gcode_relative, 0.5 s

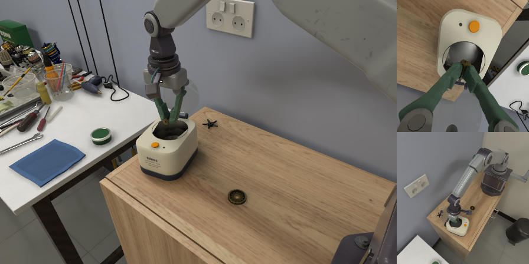R 535 -52 128, 1 -1 -100, 97 22 1, 5. Camera 115 339 511, 51 -61 -61, -78 -63 -3

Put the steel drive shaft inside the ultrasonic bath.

G91 G1 X1.0 Y1.5 Z-59.9 A0.0 B0.0 C0.0 S0.0
